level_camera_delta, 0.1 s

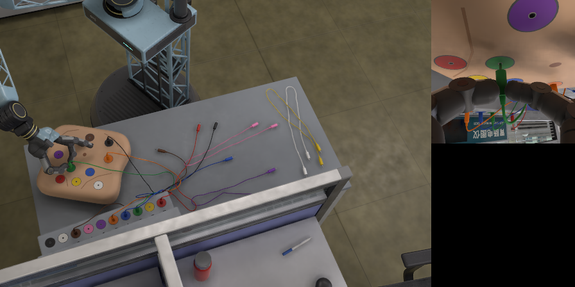R -433 1698 818, 59 76 -26, 49 -9 87, 5, tips 0 -16 158, 30 95 176, 0 12 161, -30 96 176. Base. Camera 1811, 5 88 48, 100 -6 0

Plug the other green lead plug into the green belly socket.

R498502502501500503495t500510494i500500499m500486492r500500501 B500500500
